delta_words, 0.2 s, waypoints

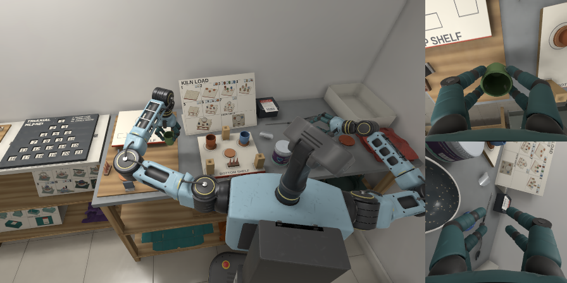R 506 733 834, -58 50 64, -34 -87 37, 32, tips 18 -24 131, 19 24 131, -19 25 131, -19 -24 131. L -189 768 782, -1 100 0, 100 1 -4, 30, tips 19 23 130, 19 -23 130, -19 -24 131, -19 25 131. Base. Camera 918, 1 72 70, 100 -2 0

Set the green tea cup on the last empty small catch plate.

R right 0 close 1i500500500m500501500r500500500 L right 66 up 4 away 3 cw 5 close 14t499493498i500511497m500513496r500486496 B500500500
